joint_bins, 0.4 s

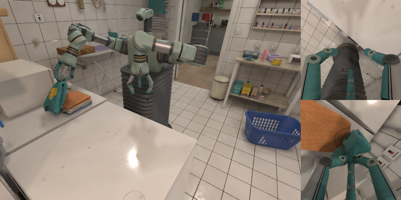R joints 115 25 -105 89 -126 84 -135, 663 -124 1025, 60 -2 -80, 80 -3 60, 1, tips 0 -11 143, 4 4 142, -6 4 142. L joints 111 48 -91 107 -116 125 -3, 453 246 1000, 0 0 -100, 94 -34 0, 74, tips 0 45 146, 39 -22 147, -39 -23 146. Torso joints 258. Base. Camera 1040 688 1368, -72 -46 -51, -55 83 2

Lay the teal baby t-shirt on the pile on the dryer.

129 136 126 158 116 131 152 29 128 128 128 128 128 128 128 128 128 128 128 128 128 128 128 128 133 128 128 128 128 128 128 128 128 128 128 128 128 128
